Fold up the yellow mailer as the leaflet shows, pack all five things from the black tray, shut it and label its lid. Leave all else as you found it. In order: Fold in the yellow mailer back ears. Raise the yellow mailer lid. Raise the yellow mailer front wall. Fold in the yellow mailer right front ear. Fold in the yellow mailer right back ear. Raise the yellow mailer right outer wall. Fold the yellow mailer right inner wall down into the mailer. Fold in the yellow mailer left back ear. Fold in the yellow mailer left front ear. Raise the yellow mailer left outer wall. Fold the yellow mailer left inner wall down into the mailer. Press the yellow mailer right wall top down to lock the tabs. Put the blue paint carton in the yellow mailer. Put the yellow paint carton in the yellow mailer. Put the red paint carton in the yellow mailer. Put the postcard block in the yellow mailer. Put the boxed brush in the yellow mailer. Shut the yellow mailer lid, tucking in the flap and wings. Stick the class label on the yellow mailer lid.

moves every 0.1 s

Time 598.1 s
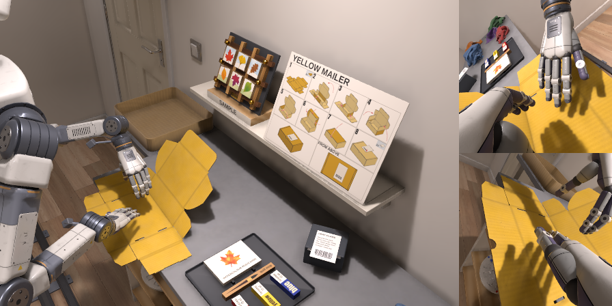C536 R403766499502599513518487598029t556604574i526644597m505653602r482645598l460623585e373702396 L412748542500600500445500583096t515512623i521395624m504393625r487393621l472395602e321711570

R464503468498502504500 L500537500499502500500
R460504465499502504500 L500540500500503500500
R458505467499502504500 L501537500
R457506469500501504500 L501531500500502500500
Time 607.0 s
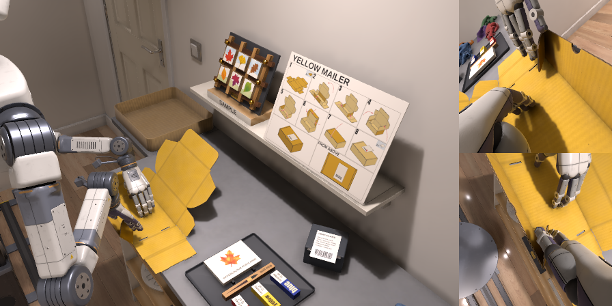C536 R403751486475587456542550576029t556604574i527645594m504650607r482644598l460623585e404708406 L412768541502600498448503586096t516510622i521395624m504393625r487393621l472395602e322713566

R522499486501489500500
R537499473503482499500i502499502
R537502467504483499500i501498502 Lm499506501
R528507463505489498500i500498502
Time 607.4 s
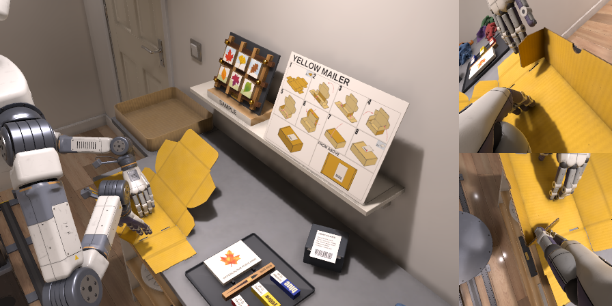C536 R416752475486589456526546585028t556604574i528643597m504650606r482644598l460623585e413699396 L413768541502600498448503586096t516511623i521395624m504394625r487393621l472395602e322713566

R523511464507494498500i499499501
R528511473508493499500i499500500
R538508483507488499500i499499500 Lt502497501
R548505492506484500500 Lm499505502
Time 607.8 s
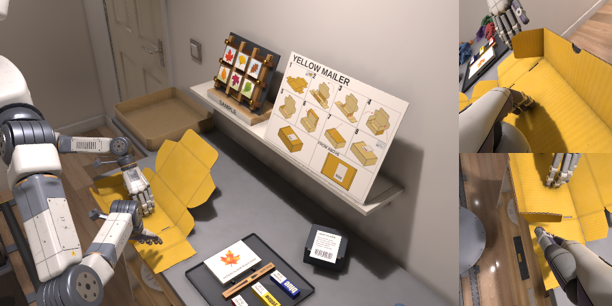C536 R429755465493593464515537592026t556604574i527639602m504650606r482644598l460623585e420682382 L412768541502600498448502586096t515510623i521395624m504394625r487393621l472395602e322713566

R554503496506481500500i499500500
R555503498506481500500i500505494 L498509502
R555504499506481500500
R555507504506481502500
